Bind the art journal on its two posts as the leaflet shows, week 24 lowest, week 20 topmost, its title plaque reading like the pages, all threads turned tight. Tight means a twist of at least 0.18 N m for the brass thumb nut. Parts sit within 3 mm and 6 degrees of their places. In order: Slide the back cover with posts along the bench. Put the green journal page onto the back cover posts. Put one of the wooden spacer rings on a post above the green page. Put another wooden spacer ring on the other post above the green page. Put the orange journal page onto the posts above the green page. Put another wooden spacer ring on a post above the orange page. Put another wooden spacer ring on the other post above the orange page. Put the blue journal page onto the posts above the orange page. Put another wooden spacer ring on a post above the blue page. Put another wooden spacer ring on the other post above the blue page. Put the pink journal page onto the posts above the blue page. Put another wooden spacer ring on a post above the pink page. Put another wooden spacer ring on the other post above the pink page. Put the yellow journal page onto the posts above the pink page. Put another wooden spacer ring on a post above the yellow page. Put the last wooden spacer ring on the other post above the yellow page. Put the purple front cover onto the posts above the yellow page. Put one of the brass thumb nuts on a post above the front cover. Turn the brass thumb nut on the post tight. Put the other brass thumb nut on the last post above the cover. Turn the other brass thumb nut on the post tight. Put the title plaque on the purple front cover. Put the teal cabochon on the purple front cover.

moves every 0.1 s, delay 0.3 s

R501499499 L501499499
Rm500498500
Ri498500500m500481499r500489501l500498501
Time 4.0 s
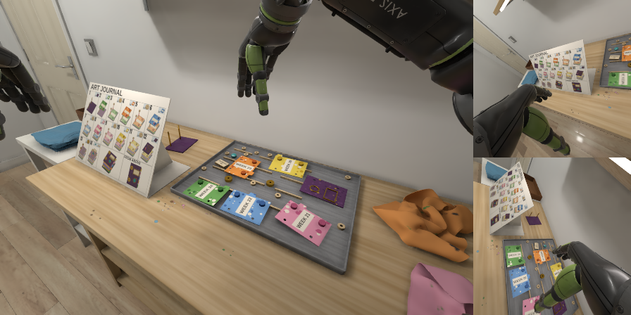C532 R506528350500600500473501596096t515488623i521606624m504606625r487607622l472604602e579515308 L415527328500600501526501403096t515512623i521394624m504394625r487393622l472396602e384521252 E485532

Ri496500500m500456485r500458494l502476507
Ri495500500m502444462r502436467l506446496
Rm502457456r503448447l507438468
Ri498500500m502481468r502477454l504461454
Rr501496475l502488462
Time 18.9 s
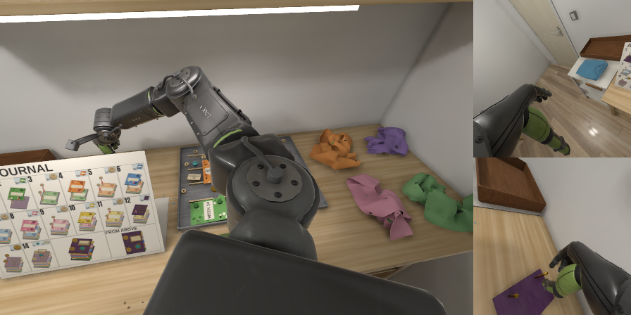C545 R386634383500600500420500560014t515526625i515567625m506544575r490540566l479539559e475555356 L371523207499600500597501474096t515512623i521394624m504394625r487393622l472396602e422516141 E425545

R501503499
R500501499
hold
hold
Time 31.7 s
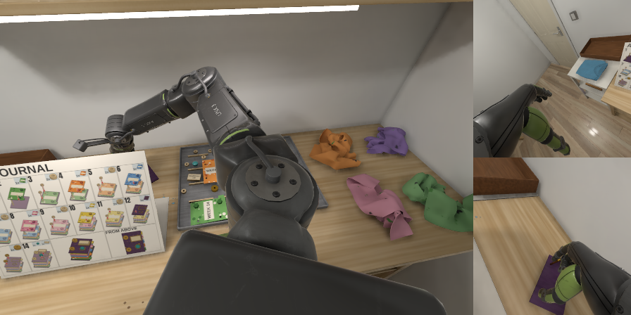C545 R400640376502598479434517573043t515507624i515586625m506544574r490540566l478539559e486556360 L371523207499600500597501474096t515512623i521394624m504394625r487393622l472396602e422516141 E425545

R516499509500492500500
R514499509500493500500
R513499508500493500500
R511499506500494500500
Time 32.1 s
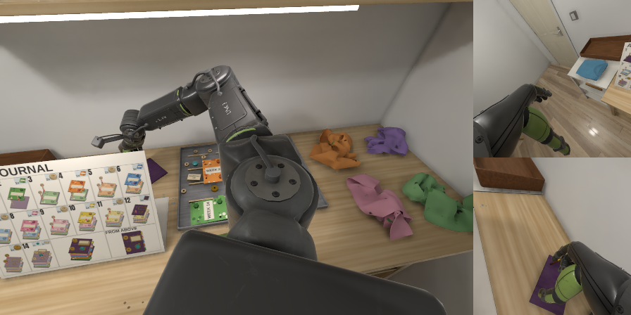C545 R406640380505598480425517564043t515507624i515586625m506544574r490540566l478539559e492556362 L371523207499600500597501474096t515512623i521394624m504394625r487393622l472396602e422516141 E425545

R508498505500496500500
R505498503500497500500i500499501
hold
hold
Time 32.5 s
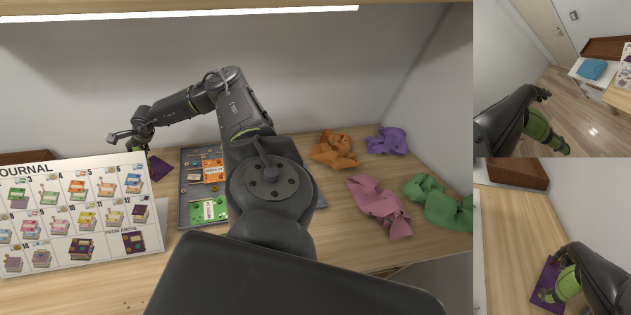C545 R411640383507598480419517557043t515507624i515586625m506544574r490540566l478539559e496556362 L371523207499600500597501474096t515512623i521394624m504394625r487393622l472396602e422516141 E425545

Ri500501500
Rt500506500i500497500m500500499r500500499l500500499
Rt500510500i500492500m500500497r500500497l501500497
R501499499t500511499i500491499
Ri500492499m500500497r500500497l501501497
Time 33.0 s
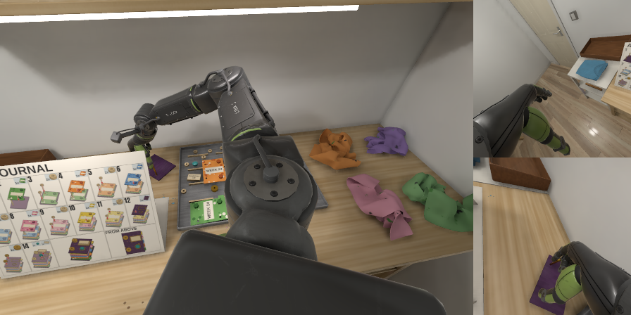C545 R412640384507598480418517555042t515508624i515586626m506544574r490540566l478539559e497557362 L371523207499600500597501474096t515512623i521394624m504394625r487393622l472396602e422516141 E425545

Rt500501500i500498499m500500497r500500497l501501497
Rt499492501i499506500m500500502r500500502l500500502
Rt500489501i499511500m500499504r499501503l500500502
Ri499512500m500499505
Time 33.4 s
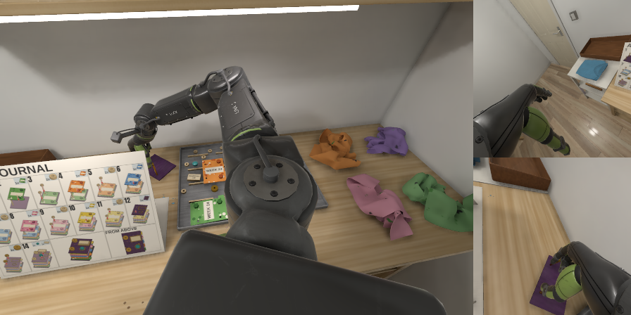C545 R412640384507598480418517555027t515518624i516577625m506544570r491540562l479540556e497557362 L371523207499600500597501474096t515512623i521394624m504394625r487393622l472396602e422516141 E425545

Ri500509500m500500504r500500502l500500502
R500498499i500503500m500501503
R499493497i500498500
R499487495i500496500
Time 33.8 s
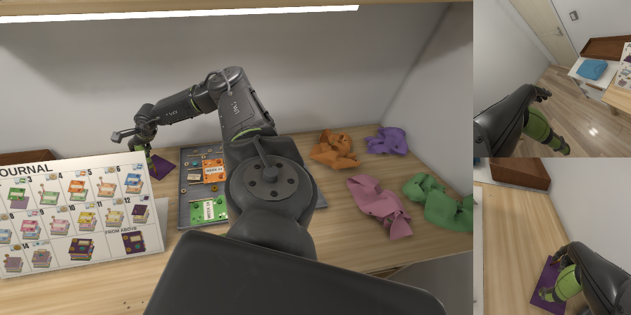C545 R412640384507598480418517555043t515508625i515590625m506543575r490541565l479539558e496557362 L371523207499600500597501474096t515512623i521394624m504394625r487393622l472396602e421516141 E425545

R502477495m500500498e506490502
R506469497502500501500i500498500
R516464500505500502500
R527463503507500502500
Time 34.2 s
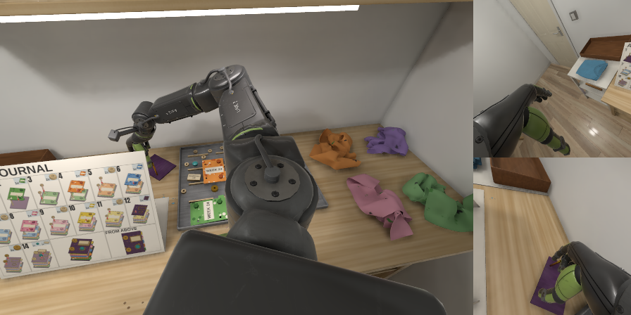C545 R412635383507598480418517555043t515507625i515587625m506544576r490540566l479539559e498554363 L371523207500600500597500474096t515512623i521394624m504394625r487393622l472396602e422516141 E425545

R534463504509500503500
R536465504510500504500
R530472504508500503500
R521480502506500502500
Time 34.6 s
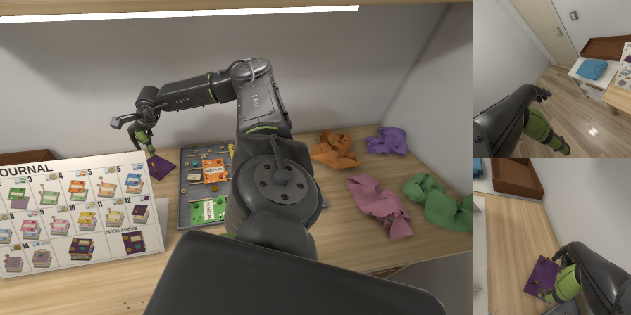C545 R422620385503599491418508556043t515507625i515586625m506544575r490540566l479539559e515552363 L371523207500600500597500474096t515512623i521394624m504394625r487393622l472396602e422516141 E425545

R510489500
hold
R500499499
hold
